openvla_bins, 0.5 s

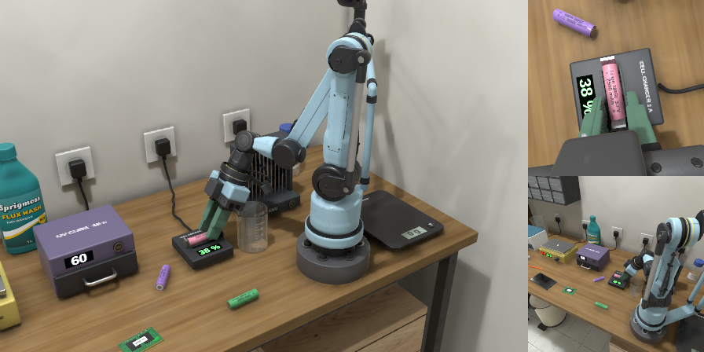R -121 119 1240, -41 90 17, -54 -39 75, 26. Camera 738, -1 -88 -47

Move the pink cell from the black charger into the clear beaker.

128 129 128 128 128 128 3
